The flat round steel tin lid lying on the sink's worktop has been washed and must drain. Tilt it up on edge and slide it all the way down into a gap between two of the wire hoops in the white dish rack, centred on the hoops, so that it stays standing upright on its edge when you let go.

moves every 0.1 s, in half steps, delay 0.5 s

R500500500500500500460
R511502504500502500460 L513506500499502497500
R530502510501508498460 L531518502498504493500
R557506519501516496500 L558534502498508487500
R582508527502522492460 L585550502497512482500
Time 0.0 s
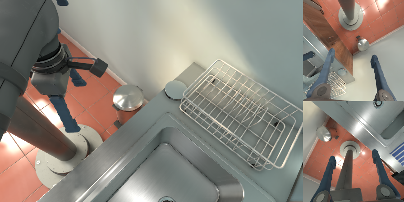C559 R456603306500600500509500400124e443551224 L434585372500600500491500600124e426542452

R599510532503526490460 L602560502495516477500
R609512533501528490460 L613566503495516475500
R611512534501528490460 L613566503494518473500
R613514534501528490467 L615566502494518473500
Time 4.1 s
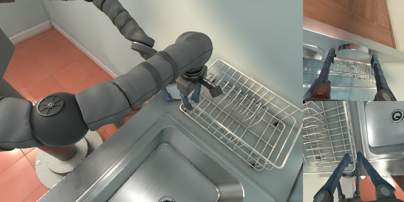C559 R546637330525597495433514427023e464573282 L540662363564569466547500588124e440596441

hold
hold
hold
hold
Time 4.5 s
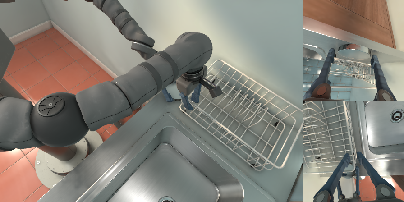C559 R546637330525597495433514427005e464573282 L540662363564569466547500588113e440596441

hold
L498486506497496501500
L495470509495492503500
L493444515487482508500
L492424518481474515500
L496404524475466517500
L500390525473464519500
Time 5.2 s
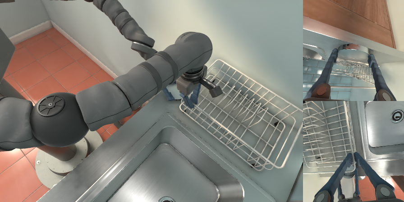C559 R546637330525597495434514427004e464573282 L540662363564569466547500588105e440596441

L505386525473464519500
L510384526473464519500
R496500499 L513388523473464519500
R492500499502500501500 L516396522472464520500
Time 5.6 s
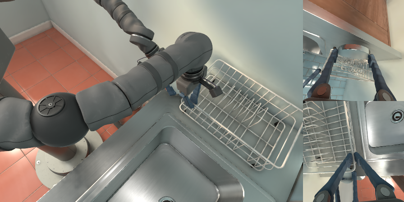C559 R546637330525597495434514427004e464573282 L539651366564570468534512593105e438590445

R484500499 L515414519472464520500
R475500498500498500500 L512436514470462520500
R469500498 L506462508464454520500
R463500498500498500500 L501482504455444521500
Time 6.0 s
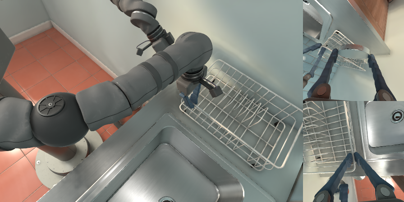C559 R546637330525597496434514427004e464573282 L540631370563572470511529595105e438582447

R463498498 L499494502446434524500
R463498498501496503500 L499500502441426527500
R468498500 L500500500436422530500
R473498500 L500500500434420529500
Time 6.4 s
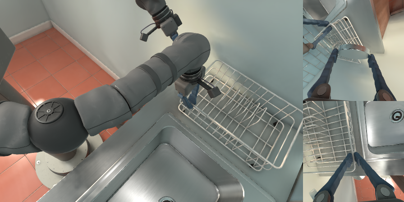C559 R544637330526597496434514426004e464573278 L542619373561574471486546588105e439576446

R481498500 L500500500433420531500
L500500500434420529500
R491498501 L498500499440426529500
L503500499448436525500e504532489
